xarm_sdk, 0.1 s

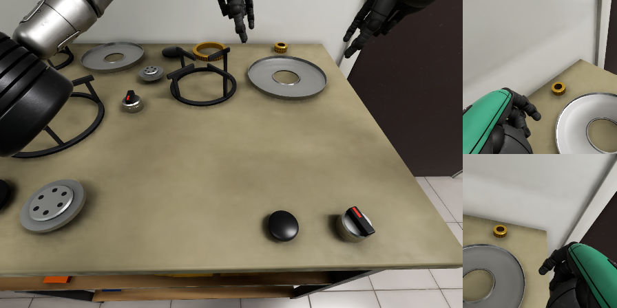R 681 -259 103, 11 33 -94, 95 -30 0, 40, tips 15 9 125, 15 84 126, 6 44 74, -10 40 67, -21 39 60. L 755 -52 102, -10 -33 -94, -96 30 -1, 40, tips 15 -9 124, 15 -84 125, 6 -44 74, -10 -40 66, -21 -39 60. Base. Camera 241 -2 281, 63 -2 -77, -2 -100 1
right.set_servo_cartesian([681.5, -259.0, 102.5, 179.8, -20.1, 72.5])
right.set_gripper_position(351)
right.move_thumb(15.4, 9.2, 124.7)
right.move_index(14.6, 84.0, 125.6)
right.move_middle(6.2, 43.7, 74.0)
right.move_ring(-9.7, 40.3, 66.6)
right.move_little(-21.4, 39.2, 59.9)
left.set_servo_cartesian([755.4, -52.1, 101.8, -179.7, -20.0, -107.3])
left.set_gripper_position(356)
left.move_thumb(15.0, -8.8, 124.1)
left.move_index(14.9, -84.2, 125.4)
left.move_middle(6.1, -43.9, 73.9)
left.move_ring(-9.9, -40.1, 66.1)
left.move_little(-20.9, -39.4, 59.7)
base.move(0.0, 0.0, 0.0)

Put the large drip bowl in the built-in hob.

right.set_servo_cartesian([682.9, -259.1, 91.9, 179.8, -20.1, 72.5])
right.set_gripper_position(352)
right.move_thumb(15.4, 9.2, 124.8)
right.move_index(14.6, 83.9, 125.6)
right.move_middle(6.0, 43.7, 74.4)
right.move_ring(-9.7, 40.3, 66.7)
right.move_little(-20.8, 38.9, 59.3)
left.set_servo_cartesian([755.8, -53.2, 90.2, -179.7, -20.0, -107.3])
left.set_gripper_position(357)
left.move_thumb(15.0, -9.0, 124.1)
left.move_index(14.8, -84.4, 125.4)
left.move_middle(6.1, -43.8, 73.8)
left.move_ring(-9.9, -40.2, 65.8)
left.move_little(-20.6, -39.4, 59.7)
base.move(0.0, 0.1, 0.0)
